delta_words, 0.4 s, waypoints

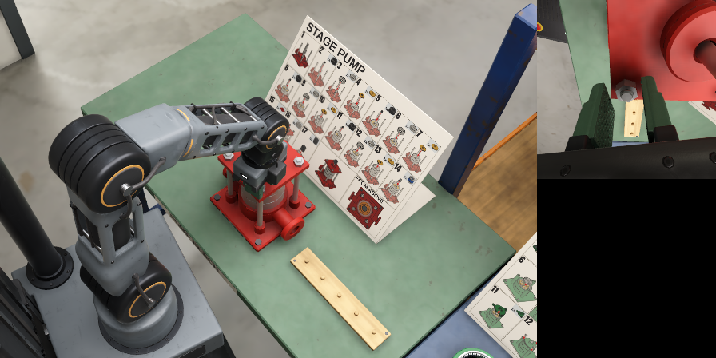R 4 1048 649, -1 100 1, 60 -1 80, 29. Base. Camera 1254, 2 85 53, 100 -2 0

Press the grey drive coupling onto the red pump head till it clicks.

R left 50 up 28 away 46 tipaway 0 open 14 B500500500
